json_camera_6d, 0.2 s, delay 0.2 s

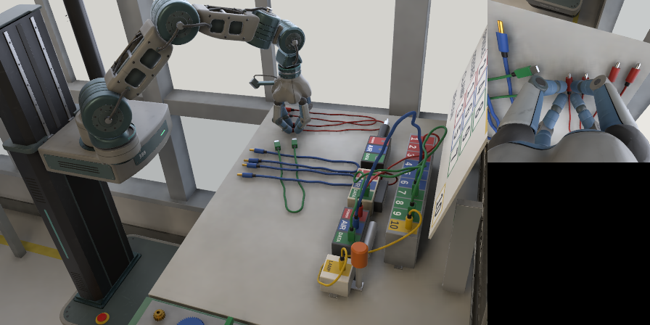R 139 -103 1389, 12 80 59, 81 -42 41, 15, tips 0 -17 157, 18 0 156, 0 17 157, -17 0 157. Base. Camera 1634, -12 -80 -59
{"arm": {"position": [0.139, -0.103, 1.389], "rotation": [-0.573, -0.429, 0.698, 0.811, -0.420, 0.408], "gripper": 0.015, "thumb": [0.000, -0.017, 0.157], "index": [0.018, 0.000, 0.156], "middle": [0.000, 0.017, 0.157], "ring": [-0.017, 0.000, 0.157]}, "base": [0.000, 0.000, 0.000]}

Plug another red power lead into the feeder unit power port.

{"arm": {"position": [0.120, -0.104, 1.400], "rotation": [-0.537, -0.447, 0.715, 0.835, -0.402, 0.376], "gripper": 0.015, "thumb": [0.000, -0.017, 0.156], "index": [0.017, 0.000, 0.156], "middle": [0.000, 0.016, 0.156], "ring": [-0.017, 0.000, 0.157]}, "base": [0.000, 0.000, 0.000]}
